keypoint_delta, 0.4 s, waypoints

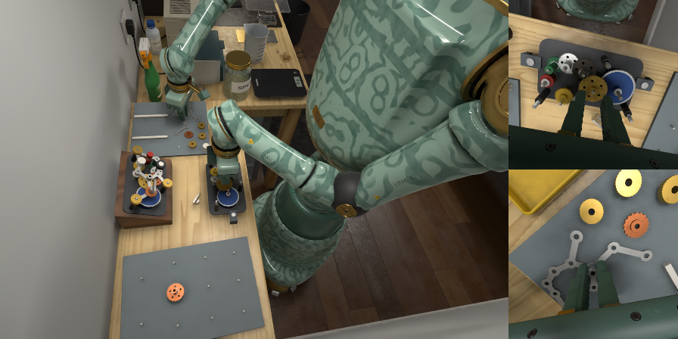R -152 705 651, -2 100 0, -25 -1 -97, 11. L -2 641 389, 0 100 -1, 14 -1 -99, 21. Base. Camera 731, 10 84 54, 99 -12 0

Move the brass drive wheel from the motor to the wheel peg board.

R501503500497500488503500510 L500529500499500501499500501 B500500500
